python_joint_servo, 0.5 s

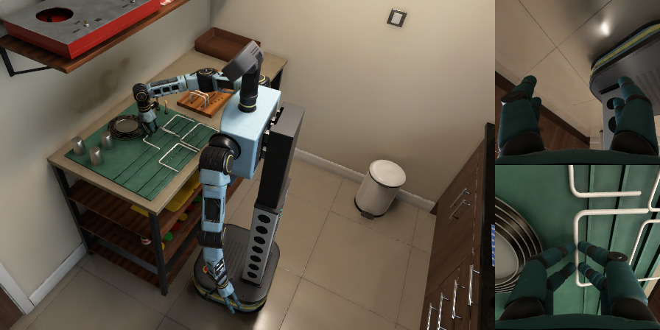R joints 75 17 -85 56 -97 88 47, 554 -117 902, -14 2 -99, -98 14 14, 1, tips 18 -9 130, 19 8 131, -19 7 131, -19 -9 130. L joints -12 33 -76 43 -122 16 -21, -63 328 480, -31 -5 -95, 70 -68 -19, 112, tips 19 66 131, 19 -66 131, -19 -66 131, -19 66 131. Torso joints 746. Base. Camera -236 1053 2128, 17 -68 -72, -94 -33 10
right.servo_j([1.306, 0.296, -1.479, 0.972, -1.687, 1.533, 0.816])
right.gripper.move(0.001)
right.move_thumb(0.018, -0.009, 0.130)
right.move_index(0.019, 0.008, 0.131)
right.move_middle(-0.019, 0.007, 0.131)
right.move_ring(-0.019, -0.009, 0.130)
left.servo_j([-0.213, 0.567, -1.327, 0.742, -2.130, 0.288, -0.374])
left.gripper.move(0.112)
left.move_thumb(0.019, 0.066, 0.131)
left.move_index(0.019, -0.066, 0.131)
left.move_middle(-0.019, -0.066, 0.131)
left.move_ring(-0.019, 0.066, 0.131)
torso.move(0.746)
base.move(0.000, 0.000, 0.000)

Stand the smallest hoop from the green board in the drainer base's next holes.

right.servo_j([1.393, 0.338, -1.442, 1.060, -1.645, 1.639, 0.862])
right.gripper.move(0.000)
right.move_thumb(0.018, 0.001, 0.125)
right.move_index(0.019, -0.009, 0.122)
right.move_middle(-0.019, -0.009, 0.123)
right.move_ring(-0.019, 0.008, 0.122)
